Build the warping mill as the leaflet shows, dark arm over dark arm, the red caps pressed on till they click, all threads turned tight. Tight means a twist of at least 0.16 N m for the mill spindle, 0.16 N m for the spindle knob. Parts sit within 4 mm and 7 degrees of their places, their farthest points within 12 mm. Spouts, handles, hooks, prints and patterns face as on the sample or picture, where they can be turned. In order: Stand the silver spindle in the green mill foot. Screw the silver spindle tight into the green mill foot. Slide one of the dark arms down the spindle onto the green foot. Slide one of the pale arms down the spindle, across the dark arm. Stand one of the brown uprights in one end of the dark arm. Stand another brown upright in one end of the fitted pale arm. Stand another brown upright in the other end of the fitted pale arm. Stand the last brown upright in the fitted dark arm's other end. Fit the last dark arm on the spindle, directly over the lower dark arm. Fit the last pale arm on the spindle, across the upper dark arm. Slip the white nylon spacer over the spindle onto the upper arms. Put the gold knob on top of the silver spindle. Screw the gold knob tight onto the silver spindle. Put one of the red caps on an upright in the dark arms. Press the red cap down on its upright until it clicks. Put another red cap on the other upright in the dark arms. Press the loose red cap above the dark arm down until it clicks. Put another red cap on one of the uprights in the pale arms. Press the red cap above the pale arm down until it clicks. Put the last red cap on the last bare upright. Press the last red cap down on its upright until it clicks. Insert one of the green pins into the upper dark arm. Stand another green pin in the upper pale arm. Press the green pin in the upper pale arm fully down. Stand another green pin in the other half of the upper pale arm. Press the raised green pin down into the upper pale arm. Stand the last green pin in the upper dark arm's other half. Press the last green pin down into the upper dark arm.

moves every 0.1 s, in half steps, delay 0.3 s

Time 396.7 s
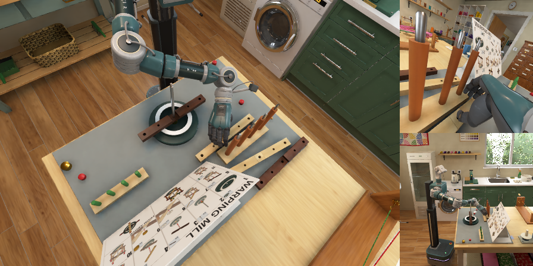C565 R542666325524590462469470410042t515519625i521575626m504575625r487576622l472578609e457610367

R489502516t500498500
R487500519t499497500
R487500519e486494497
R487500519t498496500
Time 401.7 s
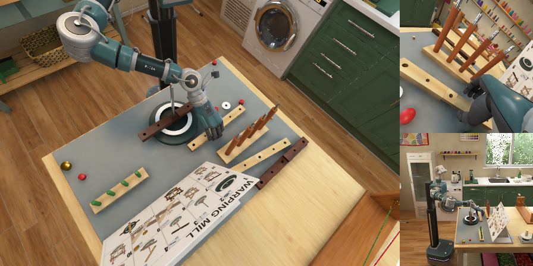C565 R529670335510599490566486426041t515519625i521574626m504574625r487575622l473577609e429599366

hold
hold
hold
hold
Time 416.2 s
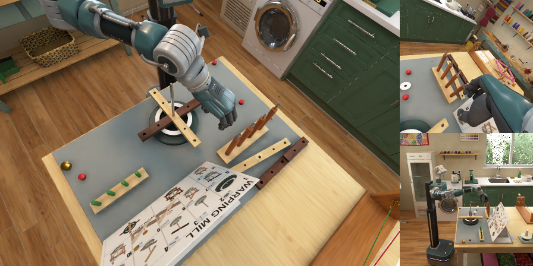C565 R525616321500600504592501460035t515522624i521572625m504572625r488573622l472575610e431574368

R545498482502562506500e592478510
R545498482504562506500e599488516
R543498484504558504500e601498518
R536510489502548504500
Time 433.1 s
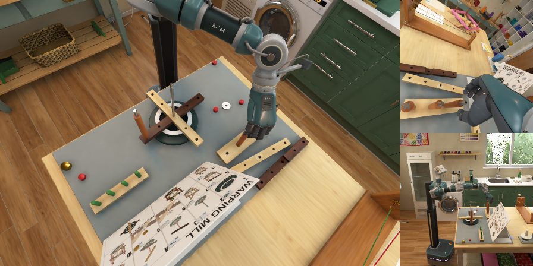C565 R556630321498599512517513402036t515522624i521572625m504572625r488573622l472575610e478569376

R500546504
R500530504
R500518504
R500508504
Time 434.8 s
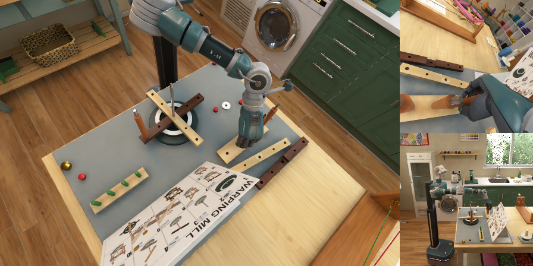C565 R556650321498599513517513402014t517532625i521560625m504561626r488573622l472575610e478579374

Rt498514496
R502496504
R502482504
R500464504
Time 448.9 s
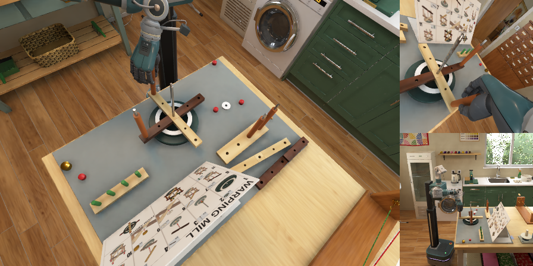C565 R471639369500600509466508406015t516532625i521562626m504562626r487574622l473575609e401566381

Rt500514495i499492498
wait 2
R498500500502500496500
R494498498504502494500
R492498498506502492500
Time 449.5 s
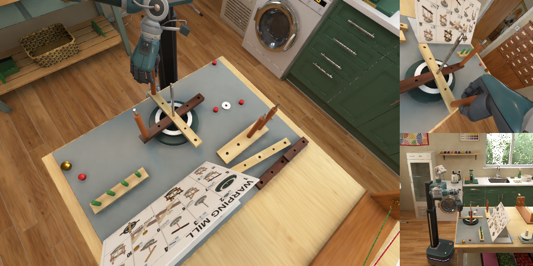C565 R471639369500600509466508406012t516532625i521559626m504559626r487574622l473575609e401566381

R494498498506500492500
hold
hold
R502500502
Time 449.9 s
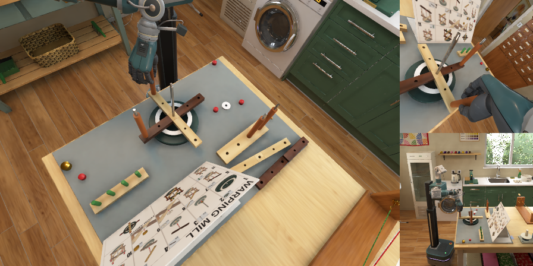C565 R470639368504599511466512407012t516532624i521558626m504559626r487574622l473575609e397568383

hold
Rt498502500i500501500m500501500
Rt499501500m500501500
Rt500499500r500501500
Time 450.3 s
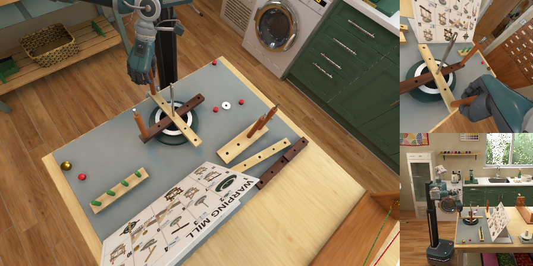C565 R470639368506599512466513407012t516532624i521558626m504559626r487574622l473575609e395569384

Rr500502500l500502500
Rt501499500i500501500m500501500r500503500l500503500
Rt500498500i500503500m500502500r500503500l500504500
Rt500495500i500508500m500507500r500505500l500506500
Rt499490500i500512500m500511500r500509500l500509500
Rr500506500l500506500
Rr500502500l500501500
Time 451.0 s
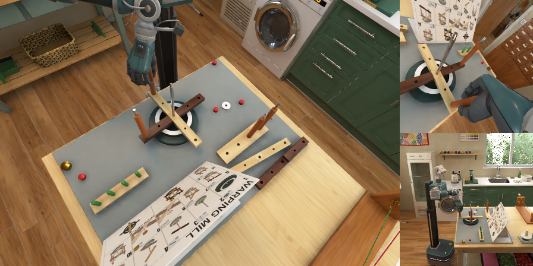C565 R470639368506599512466514407017t516529625i521561626m504562626r487576622l473578609e395569384

Rr500497500l500497500
R502496504r500496500l500496500
R502482504m500500499r500495500l500496500
R502466504r500495500l500496500
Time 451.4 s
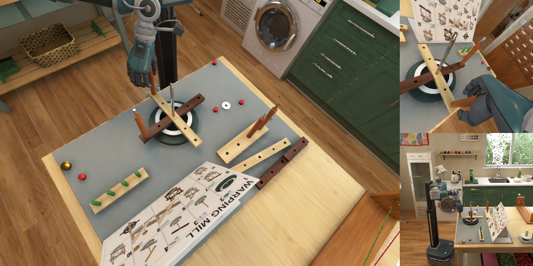C565 R470639368506599512466514407037t515520625i521572626m504572626r487583622l472585609e395569384

R500442502t500501500r500495500l500495500
R500422502t500502499r500496500l500495500e487474521
R500412504r500497500e489470522
R502410504e493472520
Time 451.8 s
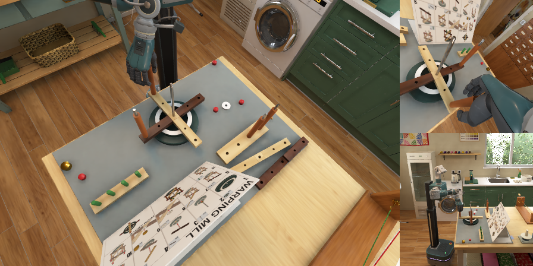C565 R470636368506599512466514407038t515519625i521573626m504572625r487578622l472580609e394568385

R502412504e495474518
R502418502e497476516
R502438502e498482512
R500458502
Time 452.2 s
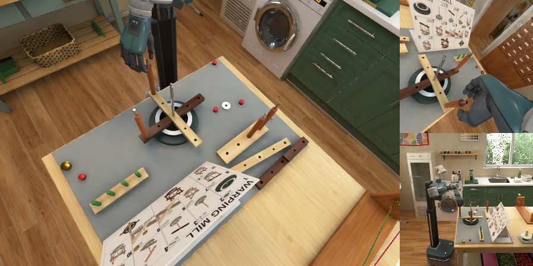C565 R470618368506599512466513407036t515521624i521573626m504572625r487574622l472575609e393562389

R500478502
hold
R502500504
hold
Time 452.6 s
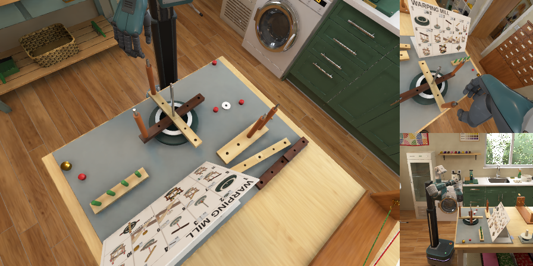C565 R470604367506599512466513407036t515521624i521573626m504572625r487573622l472575609e393557392

hold
B499505498
B496514494
B494525490
B492536486
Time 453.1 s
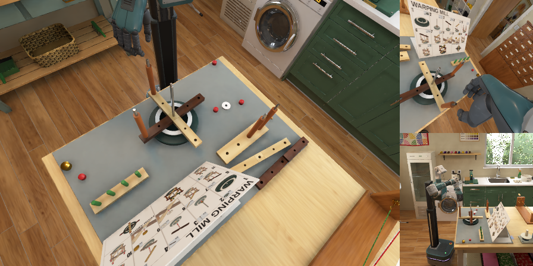C565 R470603367506599512466513407036t515521624i521573626m504572625r487573622l472575609e393557392

B490545482
B488551479
B487557476
B486561474
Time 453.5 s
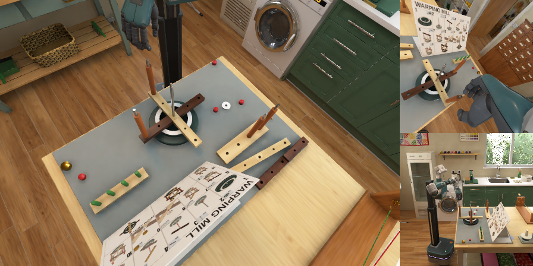C565 R476603375506599512463513408036t515521624i521573626m504572625r487573622l472575609e399556400

B486564473
B486565473
B486566473
B486564474
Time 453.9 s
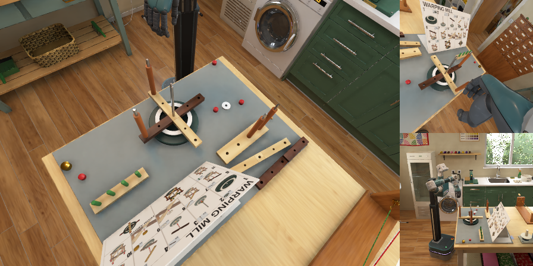C565 R489603391507599512456513411036t515521624i521573626m504572625r487573622l472575609e413557421

B487560476
B488554478
B489547480
B491539483
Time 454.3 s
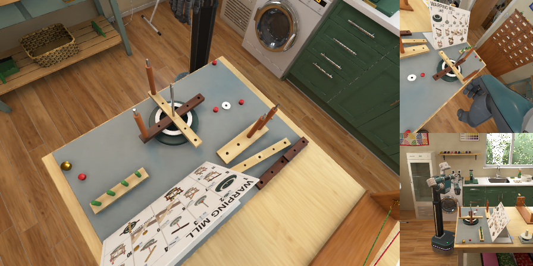C565 R506603407508599511449513415036t515521624i521573626m504572625r487573622l472575609e432557443

B493531487
B495521491
B497511495
B501505498
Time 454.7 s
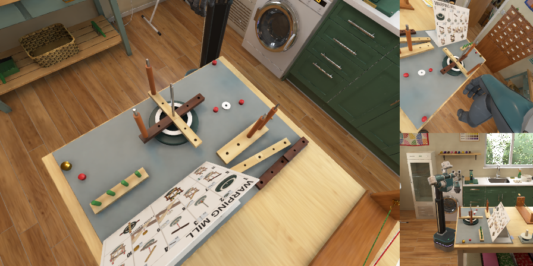C565 R517603418508599510445513418036t515521624i521573626m504572625r487573622l472575609e447557459

B506506497
B513514492
B521523488
B527531484
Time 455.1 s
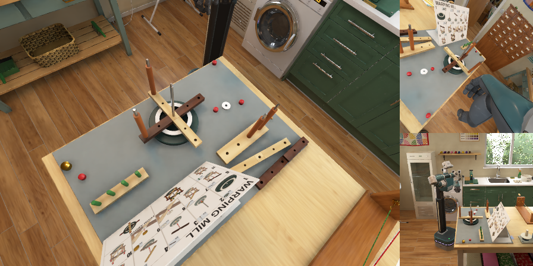C565 R520603419509599510443513419036t515521624i521573626m504572625r487573622l472575609e452557463

B533537481
B537541478
B541544476
B544547475
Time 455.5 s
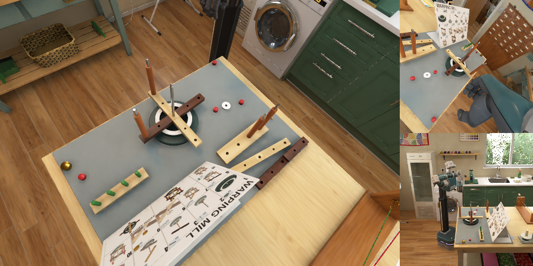C565 R528603413509599510440513421036t515521624i521573626m504572625r487573622l472575609e461556459

B546549474
B546549474
B545548474
B543547474
